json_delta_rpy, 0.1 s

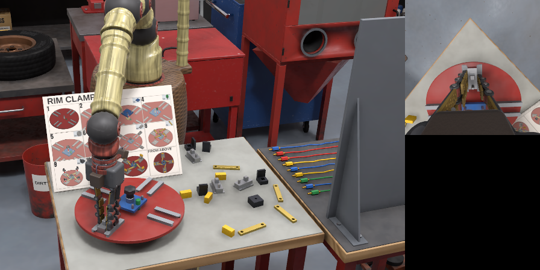R 730 -317 86, -1 0 -100, -75 -66 0, 24. Base. Camera 2006 -618 1041, -81 36 -47, 39 92 4

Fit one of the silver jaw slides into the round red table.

{"arm": {"grip": 0.25}}
